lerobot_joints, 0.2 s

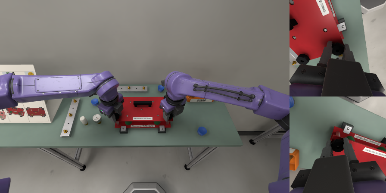R joints 87 43 88 115 -59 -106 -105, 433 -112 108, 0 0 -100, -51 86 0, 31. L joints 107 43 67 117 70 89 103, 432 132 108, 0 0 -100, -86 51 0, 30. Torso joints 789. Base. Head 0 52. Camera 125 0 638, 62 0 -78, 0 -100 0
{"right_j1.pos": 87.3, "right_j2.pos": 42.8, "right_j3.pos": 88.3, "right_j4.pos": 114.7, "right_j5.pos": -59.5, "right_j6.pos": -106.2, "right_j7.pos": -105.4, "right_grip.pos": 33, "left_j1.pos": 107.4, "left_j2.pos": 43.4, "left_j3.pos": 66.8, "left_j4.pos": 116.6, "left_j5.pos": 70.5, "left_j6.pos": 88.8, "left_j7.pos": 102.8, "left_grip.pos": 32, "t1.pos": 788.6, "forward.pos": 0.0, "left.pos": 0.0, "turn_left.pos": 0.0, "pan.pos": 0.0, "tilt.pos": 51.6}

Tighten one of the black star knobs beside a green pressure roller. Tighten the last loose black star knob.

{"right_j1.pos": 91.7, "right_j2.pos": 42.7, "right_j3.pos": 83.3, "right_j4.pos": 114.6, "right_j5.pos": -59.4, "right_j6.pos": -101.7, "right_j7.pos": -71.7, "right_grip.pos": 1, "left_j1.pos": 109.7, "left_j2.pos": 42.6, "left_j3.pos": 64.2, "left_j4.pos": 116.7, "left_j5.pos": 72.7, "left_j6.pos": 86.6, "left_j7.pos": 68.7, "left_grip.pos": 1, "t1.pos": 789.1, "forward.pos": 0.0, "left.pos": 0.0, "turn_left.pos": 0.0, "pan.pos": -0.2, "tilt.pos": 51.6}
